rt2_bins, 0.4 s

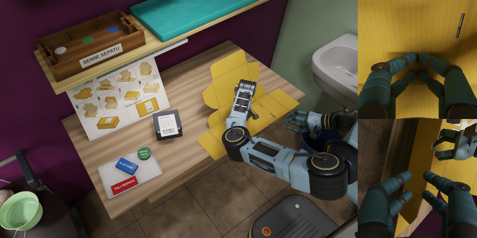R 357 -83 831, 77 40 -49, 43 24 87, 16, tips 19 -16 131, 19 17 131, -19 16 131, -19 -17 131. L 518 56 778, 3 0 -100, -1 100 0, 2, tips 18 9 131, 19 -9 131, -19 -9 131, -19 10 131. Base. Camera -1 688 1786, 54 -32 -78, -56 -82 -5

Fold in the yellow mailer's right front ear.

0 128 100 114 114 143 189 245 128 132 128 128 124 128 128 125 128 128 131 128 128 128 128 128 128 128 229 128 128 128 128 128 128 128 128 128 128 128 128 128 128 128
